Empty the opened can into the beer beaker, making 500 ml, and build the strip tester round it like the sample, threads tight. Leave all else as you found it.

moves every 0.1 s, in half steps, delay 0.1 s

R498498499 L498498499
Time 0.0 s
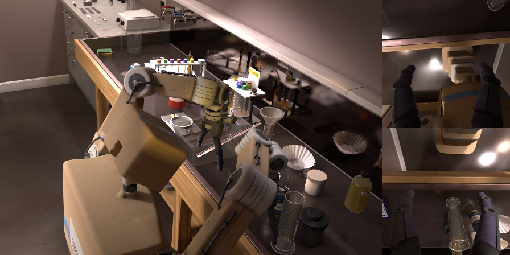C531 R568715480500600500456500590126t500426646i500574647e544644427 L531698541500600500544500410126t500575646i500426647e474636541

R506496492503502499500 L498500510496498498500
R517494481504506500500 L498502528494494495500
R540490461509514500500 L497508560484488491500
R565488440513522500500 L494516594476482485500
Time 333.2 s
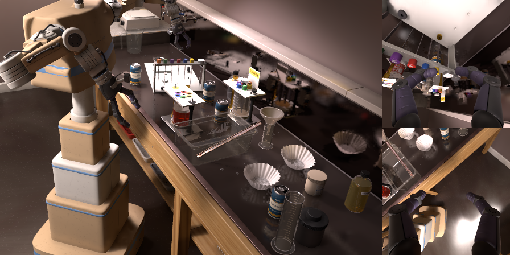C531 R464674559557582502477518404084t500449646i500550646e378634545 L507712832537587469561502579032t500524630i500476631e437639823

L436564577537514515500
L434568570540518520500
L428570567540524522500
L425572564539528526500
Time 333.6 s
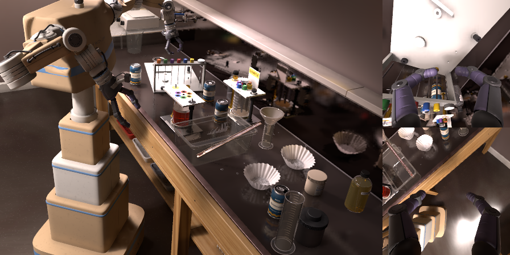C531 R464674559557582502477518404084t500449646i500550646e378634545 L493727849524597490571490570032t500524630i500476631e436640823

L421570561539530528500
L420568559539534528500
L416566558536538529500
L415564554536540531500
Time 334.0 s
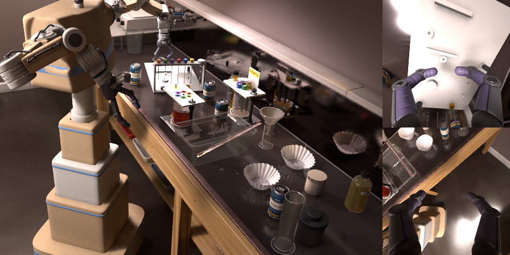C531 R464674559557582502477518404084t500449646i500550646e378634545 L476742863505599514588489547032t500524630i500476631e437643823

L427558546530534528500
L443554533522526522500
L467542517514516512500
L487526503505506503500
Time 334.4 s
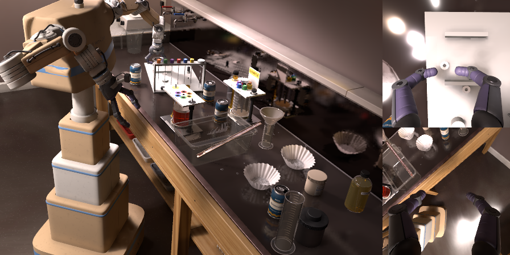C531 R464674559557582502477518404084t500449646i500550646e378634545 L462755872492594532597500525032t500524630i500476631e439649821

L496516499
L498508500
hold
hold
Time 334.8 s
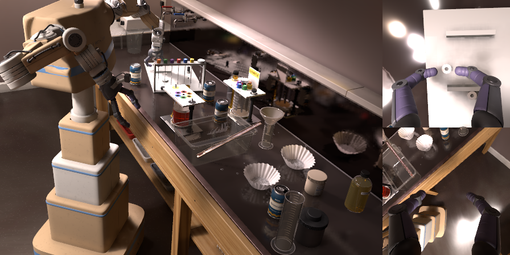C531 R464674559557582502477518404084t500449646i500550646e378634545 L462759873492594533597500524032t500524630i500476631e440653820

hold
hold
hold
hold
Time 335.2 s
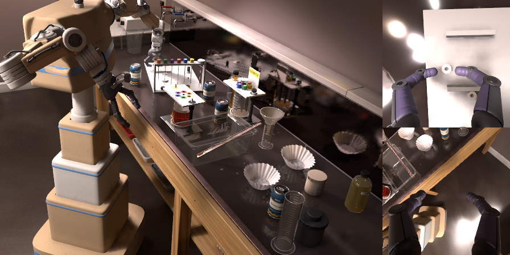C531 R464674559557582502477518404084t500449646i500550646e378634545 L462759873492594533597500524032t500524630i500476631e440653820

hold
L499500498
L499504496
L499512496
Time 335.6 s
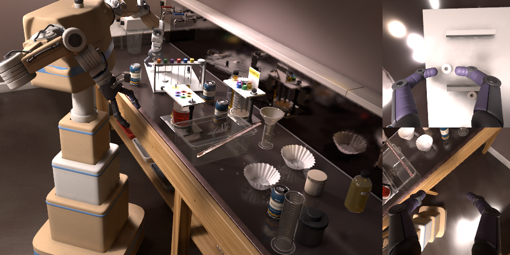C531 R464674559557582502477518404084t500449646i500550646e378634545 L462759872492594533597500524032t500524630i500476631e441654820

L499518496
L497522495
L498518500
L498510500
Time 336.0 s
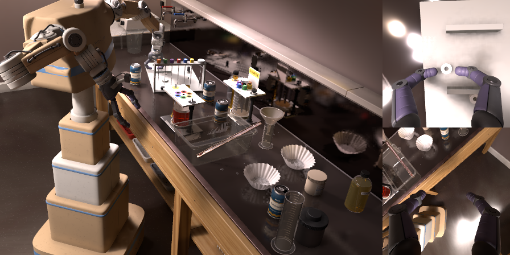C531 R464674559557582502477518404084t500449646i500550646e378635545 L462764872492594533597500524032t500524630i500476631e442658818

L498504500
hold
Lt500501500
hold
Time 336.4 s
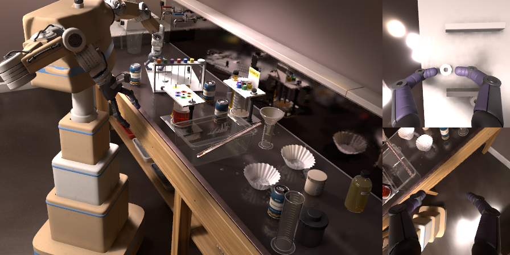C531 R464674559557582502477518404084t500449646i500550646e378634545 L462764872492594533597500524031t500524630i500476630e442659818

hold
Lt500496500i500504500
hold
Lt500496500i500504500
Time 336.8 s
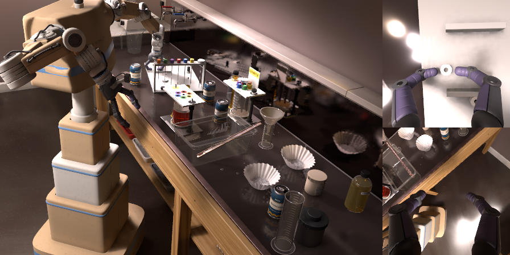C531 R464674559557582502477518404084t500449646i500550646e378635545 L462764872492594533597500524027t500522630i500478630e443659818

Lt500497501i500504501
Li500504501
Lt500503501i500504501
Lt500504500i500505500
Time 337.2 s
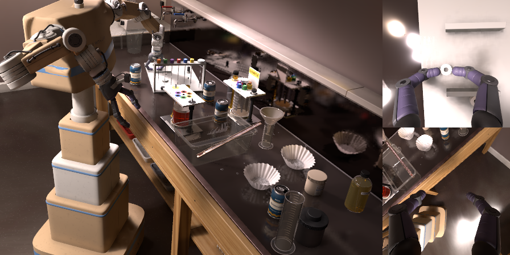C531 R464674559557582502477518404084t500449646i500550646e378634545 L462764872492594533597500524020t500519630i500482630e442659818

Li500505500
Li500505500
Li500505501
Li500504501
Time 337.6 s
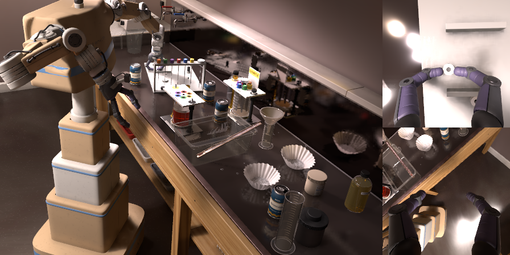C531 R464674559557582502477518404084t500449646i500550646e378634545 L462764872492594533597500524018t500522629i500487630e442659818

Lt500497500i500501499
Lt500494499i500503498
hold
L496498499t500495499i500505498
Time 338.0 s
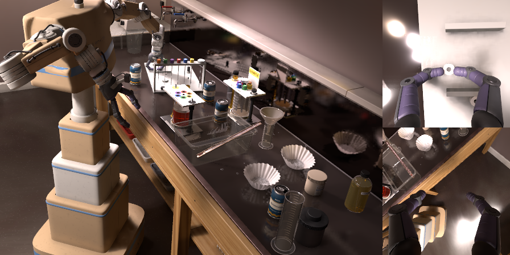C531 R464674559557582502477518404084t500449646i500550646e378634545 L462764872492594533597500524016t500521630i500488630e442659818

L496494499
L496480499
L498458500502498500500i500506497
L498426500501494502500t500495498i500507497
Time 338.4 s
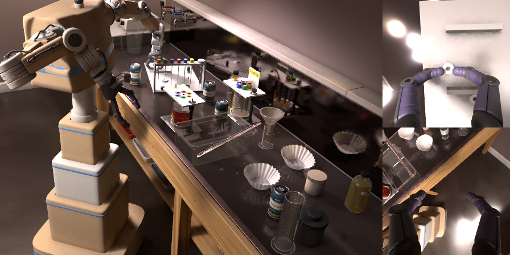C531 R464674559557582502477518404084t500449646i500550646e378635545 L462762872492594533597500524015t500520630i500489631e442657819

L500394498501488504500t500496498i500506497
L507376496501486504500
L520372493t500495498i500507497
L540380487498506500500t500494498i500508496
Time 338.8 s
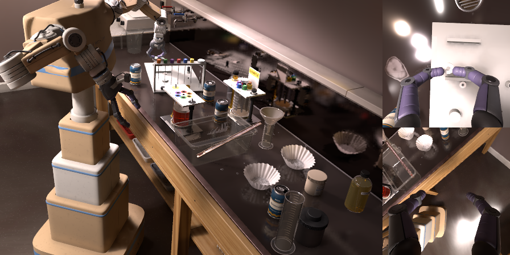C531 R464674559557582502477518404084t500449646i500550646e378634545 L463740871488593534595501531014t500520630i500489631e437644823

L560392482497522497500t500493497i500509495
L575416471497540495500i500510494
L581448456498554500500t500492496i500511494
L581470443500562502500
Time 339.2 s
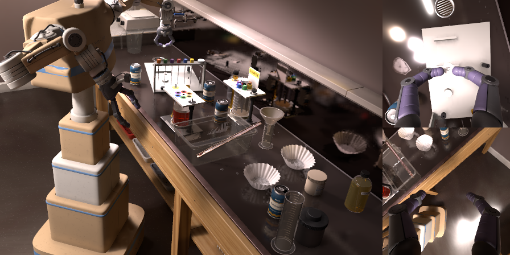C531 R464674559557582502477518404084t500449646i500550646e378634545 L477721867497594534599500511014t500519631i500489631e434638823

L579480437500566502500
L576482432498566500500
L571482427499564498500
L571480420500564498500
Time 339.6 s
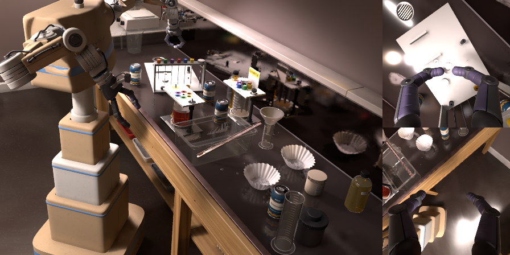C531 R465674559557582502477518404084t500449646i500550646e378634545 L495717853511594531593501464014t500519631i500488631e436638823

L568476414500564498500
L564472406499564496500
L557472399499564496500
L551472389501560496500
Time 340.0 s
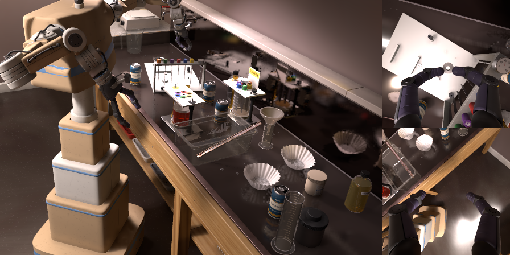C531 R465674559557582502477518404084t500449646i500550646e378634545 L510712834526594523566500425014t500519631i500488631e439640822

L542474385501556496500
L531480380500550498500
L521490378500542502500e543514482
Re501498502 L512496375500536502500e547502476
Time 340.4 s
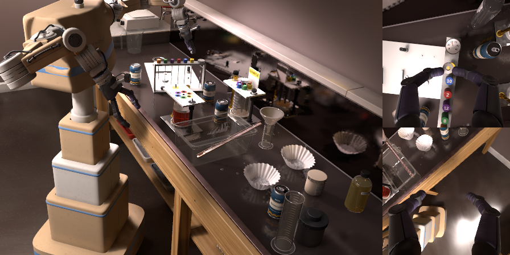C531 R464674559557582502477518404084t500449646i500550646e378634545 L519708809535593512532500405014t500519631i500488631e445643819

L504496373500532502500t500493496i500510495e549492475
Re501498502 L492498371499526504500t500495497i500507496e551484469
L485498375497520503500t500496497i500506497e556480464
Re504504499 L477498373498516501500e556474454
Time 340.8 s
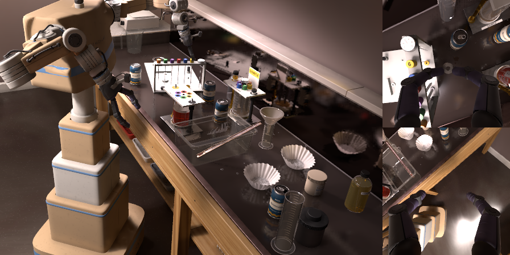C531 R464674559557582502477518404084t500449646i500550646e377634545 L519708781535594504511501401014t500519631i500488631e455641814

Re504506499 L468498375500512502500t500495497i500507496e562470447
L461496380500508502500t500496498i500506497e563466437
L455494380500506502500t500495497i500507496e563454425
L446496382500506502500t500494497i500508496e561440410
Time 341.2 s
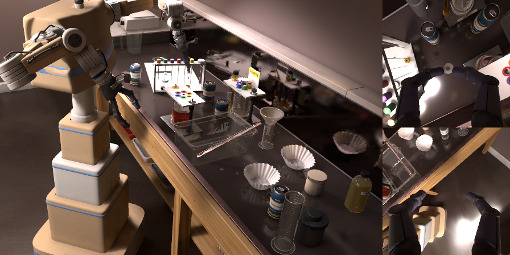C531 R464674559557582502477518404084t500449646i500550646e378635545 L511708751535594501502501400014t500519630i500488631e471633799

L439494385i500509495e555430398
L437496394498504501500t500493496i500510494e542428385
L436500400t500492496i500511494e530430376
L449508428500502502500e519456397
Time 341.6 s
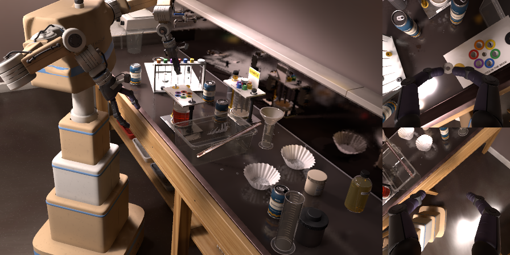C531 R464674558557582502477518404084t500449646i500550646e378635545 L499707728535594500499501400014t500519630i500488631e481617774

L470520464e512492441
L490522491t500494496i500510494e509514481
L499518504498500500500t500496497i500507496e507516498
L499508504t500496498i500506497
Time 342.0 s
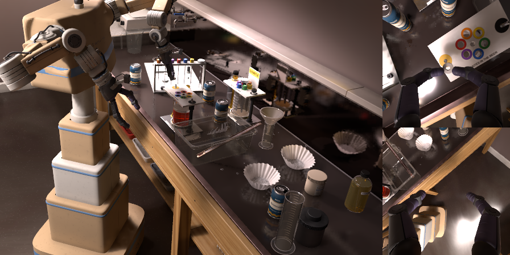C531 R464674559557582502477518404084t500449646i500550646e378635545 L496712723534594500498501400014t500519630i500488631e482617766

hold
hold
hold
L500498502
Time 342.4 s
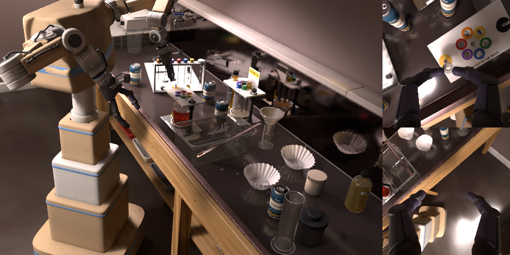C531 R464674558557582502477519404084t500449646i500550646e378635545 L495712723534594500498501400014t500519630i500488631e483617766

hold
hold
hold
hold
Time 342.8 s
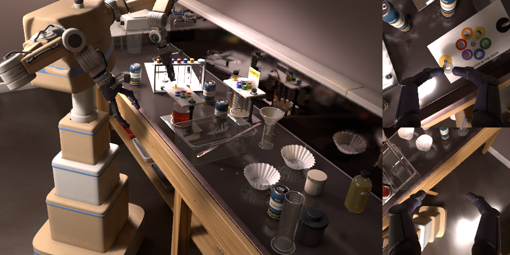C531 R464674558557582502477518404084t500449646i500550646e378635545 L495712723534594500498501400014t500519630i500488631e483618766

hold
L499500504
L503502505
L507506506
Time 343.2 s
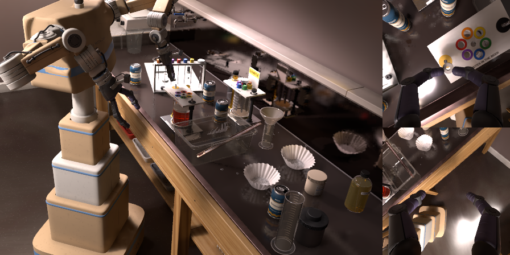C531 R464674558557582502477519404084t500449646i500550646e378635545 L496712723534594500498501400014t500519630i500488631e483618766

L509510506
L509514506
L507514506
L505512505
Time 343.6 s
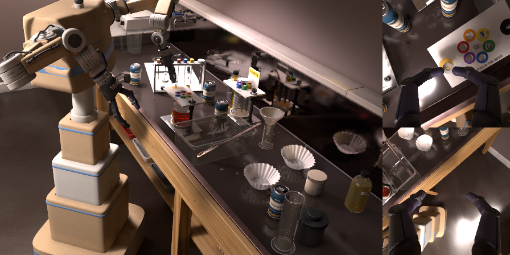C531 R464674558557582502477518404084t500449646i500550646e378635545 L498715724534594500498501400014t500519630i500488631e483620767

L501510502
L500508502
L498508501
L498510501
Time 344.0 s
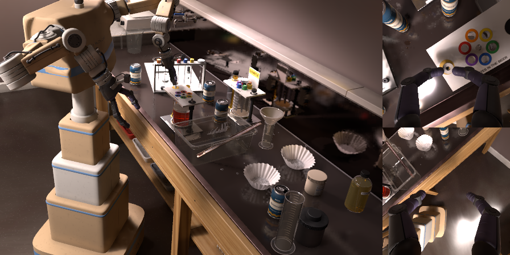C531 R464674558557582502477519404084t500449646i500550646e378635545 L499718724534594500498501400014t500519630i500488631e484622767

L498512501
L497518503i500507497
L497522503t500495498i500508497
L499516504t500494497i500509496
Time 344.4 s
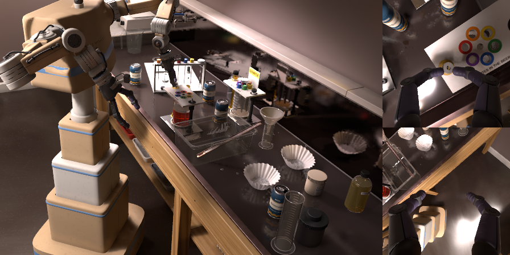C531 R464674558557582502477519404084t500449646i500550646e378635545 L498720724534594500498501400012t500519630i500490630e484624767

L499508504t500495498i500506497
Li500507497
Lt500494498i500508497
hold
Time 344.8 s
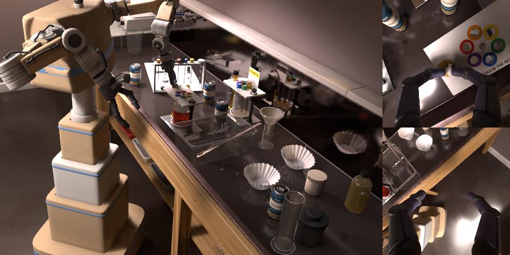C531 R464674558557582502477519404084t500449646i500550646e378635545 L498722724535594500498500400008t500517629i500492628e485626767

hold
hold
hold
hold
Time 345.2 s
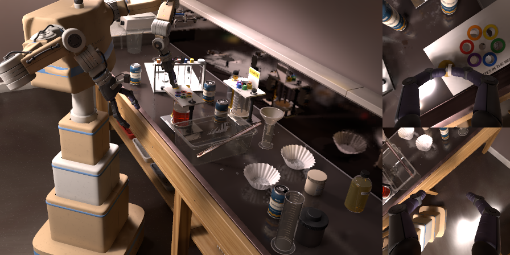C531 R464674558557582502477519404084t500449646i500550646e378635545 L498722724535594500498500400008t500517629i500492628e485626767

Lt500497499i500504499
Lt500501500i500501500
Lt500502500i500498500
Lt500504500i500496500
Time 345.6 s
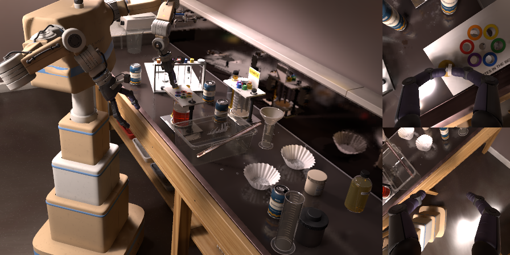C531 R464674558557582502477518404084t500449646i500550646e378635545 L498722724534594500498500400009t500518629i500492628e485626767

L498500501t500509500i500486501
Lt500507501i500486502
Lt500503501
Li500495501
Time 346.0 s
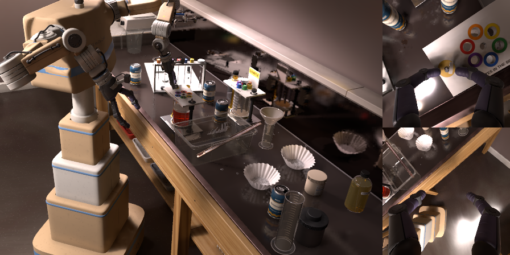C531 R464674558557582502477518404084t500449646i500550646e378635545 L498723724534594500498501400028t500525630i500480630e485626766

hold
Lt500499500
L499492504
L497486503
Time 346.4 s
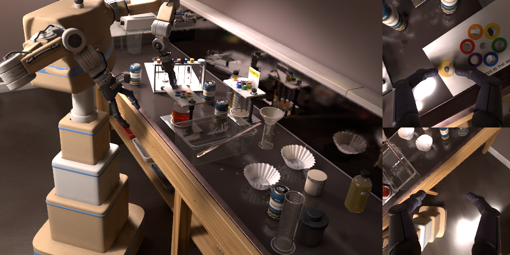C531 R464674558557582502477518404084t500449646i500550646e378635545 L499722724534594500498501400030t500524630i500477630e485626766

L498474501
L498462501
L500460502
L497470503
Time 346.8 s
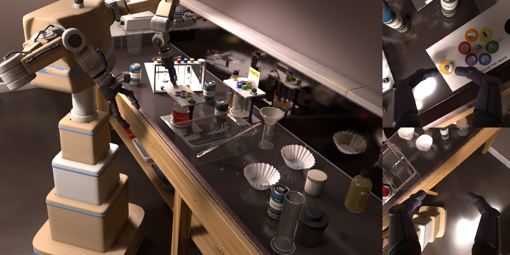C531 R464674558557582502477519404084t500449646i500550646e378635545 L498716724535594500498500400030t500524630i500477630e483621768

L497482503
L500490502
hold
hold
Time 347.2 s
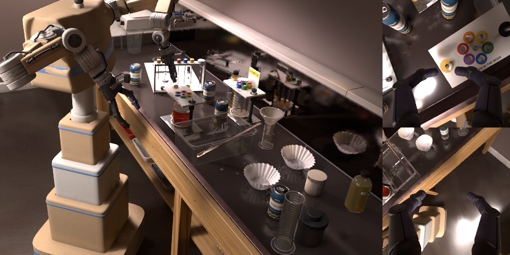C531 R464674558557582502477519404084t500449646i500550646e378635545 L498713724534594500498501400030t500524630i500477630e483620768

hold
hold
L497498503
L497500505
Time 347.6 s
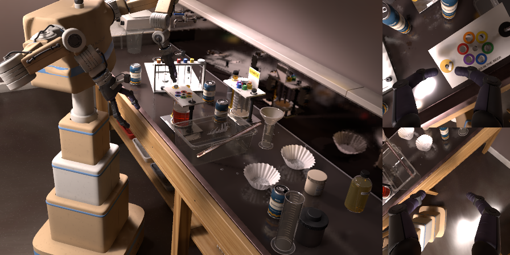C531 R464674558557582502477519404084t500449646i500550646e378635545 L498713724534594500498501400030t500524630i500477630e483620768

hold
hold
hold
L499488504
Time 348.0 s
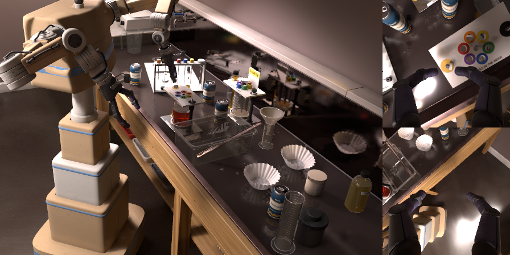C531 R464674558557582502477518404084t500449646i500550646e378635545 L498714724534594500498501400030t500524630i500477630e483620768

L499476504
L497472503
L497474503e491478502
L498482501
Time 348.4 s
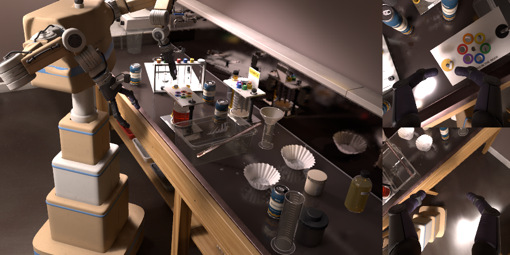C531 R464674558557582502477519404084t500449646i500550646e378635545 L498710725534594500498500400030t500524630i500477630e482617769

hold
hold
hold
Lt500502502i500498502
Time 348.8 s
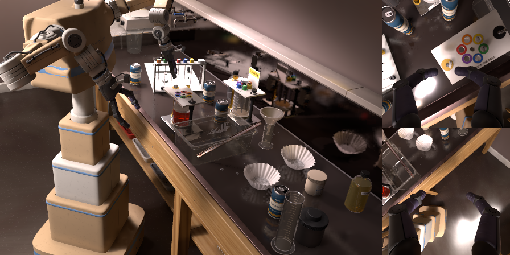C531 R464674558557582502477519404084t500449646i500550646e378635545 L498708724534594500498501400030t500524630i500477630e481615769

Lt500512511i500487511
Lt500528516i500469517
Lt500539514i500460514
Lt500536507i500465507
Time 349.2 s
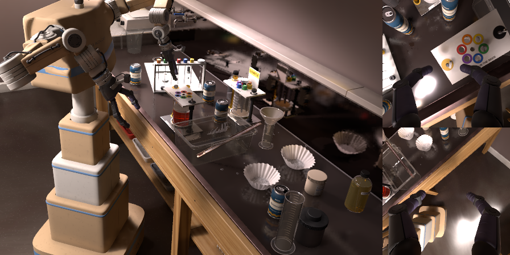C531 R464674558557582502477518404084t500449646i500550646e378635545 L498708725534594500498501400068t500542644i500458644e481615769

Lt500523500i500476500
Lt500512498
hold
hold
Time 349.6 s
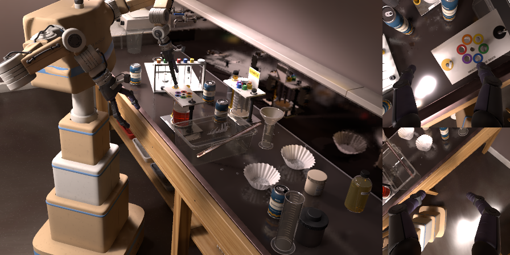C531 R464674558557582502477519404084t500449646i500550646e378635545 L498708724534594500498501400126t500573646i500427647e481615769

Li500499500
L499498504498498501500t500488501i500512500
L499498504497494503500t500487500i500512500
L500498502492488508500t500488500
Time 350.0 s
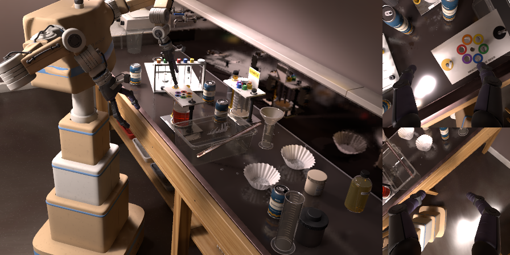C531 R464674558557582502477519404084t500449646i500550646e378635545 L498708725534594500499500400119t500568647i500433648e481615770

L500498502488482514500t500493499i500510499
L499496504486476517500t500495500i500511500
L500496502483472519500t500495500i500511500
L501498502483470519500t500494500i500512500
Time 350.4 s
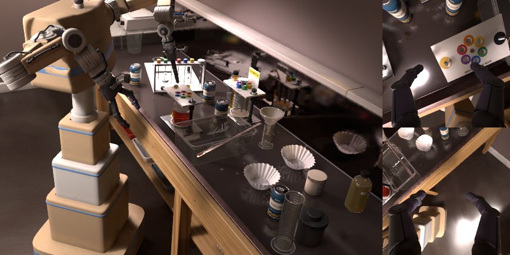C531 R464674558557582502477519404084t500449646i500550646e378635545 L498708724524597496515492401095t500558646i500446647e480617775

L501498502483470519500t500493500i500511500
L500496502483472519500t500492500i500511500
L499496504483472519500t500492500i500512500
L499498504483472519500t500492500i500512500
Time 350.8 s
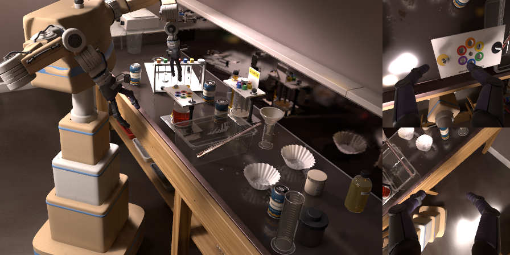C531 R464674558557582502477519404084t500449646i500550646e378635545 L499708724512598488537484408074t500549646i500458647e479619781

L500498502483472519500t500492500i500512500
L500498502483472519500t500492500i500511500
L500498502483470519500t500489500i500505500
L499498504483472519500t500488500i500505500
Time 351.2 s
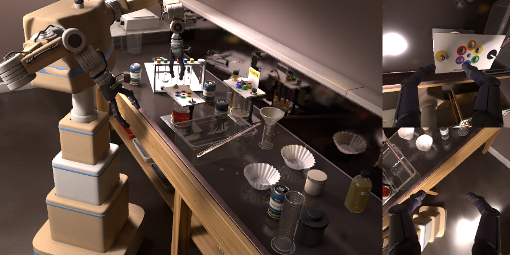C531 R464674558557582502477519404084t500449646i500550646e378635545 L499708724502597477558480421051t500539646i500472647e477623787

L499498504483472519500t500488500
L499498504483470519500t500498499i500507498
L500498502483470519500t500496500i500501500
L500498502483472519500
